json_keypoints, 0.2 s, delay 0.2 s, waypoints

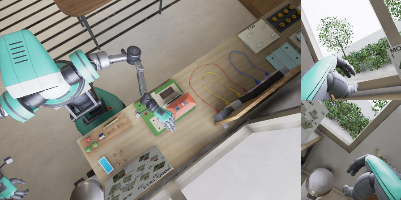R 436 -401 273, 19 -1 -98, 98 0 19, 32, tips 15 23 124, 23 70 125, 7 71 125, -10 40 66, -22 39 59. L 629 405 249, 75 2 -66, -62 -31 -72, 20, tips 15 -29 124, 23 -64 126, 6 -64 126, -10 -40 66, -22 -39 60. Base. Camera 639 253 1261, -21 15 -97, 58 82 1
{"right": {"points": [413.5, -398.9, 390.9, 410.8, -400.5, 268.1, 461.8, -400.7, 278.0], "thumb": [15.0, 23.4, 123.9], "index": [23.5, 70.2, 125.4], "middle": [6.5, 70.5, 125.4], "ring": [-9.6, 40.1, 65.8], "little": [-21.6, 38.9, 59.4]}, "left": {"points": [539.0, 402.4, 328.1, 616.5, 398.4, 234.4, 641.4, 410.9, 262.9], "thumb": [14.6, -29.4, 124.5], "index": [23.5, -64.4, 125.7], "middle": [6.5, -64.2, 125.5], "ring": [-9.6, -40.5, 66.1], "little": [-21.7, -39.4, 59.6]}, "base": [0.0, 0.0, 0.000]}

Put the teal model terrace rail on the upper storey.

{"right": {"points": [414.9, -398.3, 390.0, 411.4, -400.1, 267.2, 462.9, -400.3, 276.9], "thumb": [15.0, 23.5, 123.9], "index": [24.4, 70.6, 125.5], "ring": [-9.6, 40.0, 65.8], "little": [-21.5, 38.9, 59.5]}, "left": {"points": [542.9, 362.8, 324.1, 623.7, 362.7, 233.2, 648.6, 363.0, 264.0], "thumb": [15.1, -29.9, 124.4], "index": [23.4, -63.8, 125.4], "middle": [6.3, -65.0, 125.0], "ring": [-9.6, -40.5, 66.5], "little": [-21.0, -39.1, 59.4]}, "base": [0.1, -0.1, 0.000]}
